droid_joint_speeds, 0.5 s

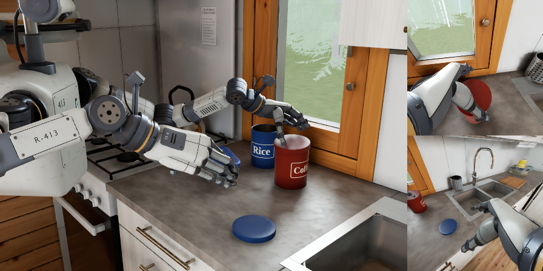R joints 80 87 -68 130 76 -47 71, 439 -193 238, 22 56 -80, 97 -19 13, 96, tips 15 -12 123, 21 103 125, 4 106 126, -12 107 122, -28 104 103. L joints 54 26 -28 77 9 -72 82, 671 247 164, 54 -26 -80, -59 -80 -13, 96, tips 15 20 119, 21 -113 120, 4 -113 121, -12 -114 118, -28 -111 97. Torso joints 623. Camera 507 -868 534, -9 94 -32, 100 9 -2

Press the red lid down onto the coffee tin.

[0.00, 0.00, 0.00, 0.00, 0.00, 0.00, 0.00, 0.00, 0.000, 0.000, 0.000, 0.000, 0.000, 0.000, 0.000, 0.000, 0.000, 0.000, 0.000, 0.000, 0.000, 0.000, 0.000, -0.05, 0.02, 0.01, -0.01, 0.06, 0.10, -0.06, 0.00, 0.000, 0.000, 0.000, 0.000, 0.000, 0.000, 0.000, 0.000, 0.000, 0.000, 0.000, 0.000, 0.000, 0.000, 0.000, 0.000]
